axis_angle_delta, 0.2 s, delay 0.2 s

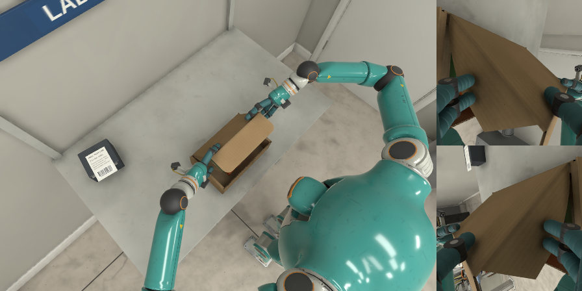R 450 -97 185, 18 82 -55, -10 -54 -84, 79, tips 0 -49 145, 12 47 147, -12 48 147. L 446 113 183, 21 -80 -56, 12 -54 83, 80, tips 0 50 146, 12 -47 147, -12 -47 146. Base. Camera 248 311 996, 25 -28 -93, -71 -71 3

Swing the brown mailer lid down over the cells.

right position: -2.5 0.0 -2.5; rotation: -0.29 -0.78 0.55 14.0; gripper: 7.9; thumb: 0.0 0.0 0.0; index: 0.0 0.0 0.0; middle: 0.0 -0.2 0.0
left position: -2.8 0.1 -2.4; rotation: 0.20 -0.81 -0.56 14.0; gripper: 7.9; thumb: 0.0 -0.1 -0.1; index: 0.0 -0.1 0.0; middle: 0.0 0.1 0.0
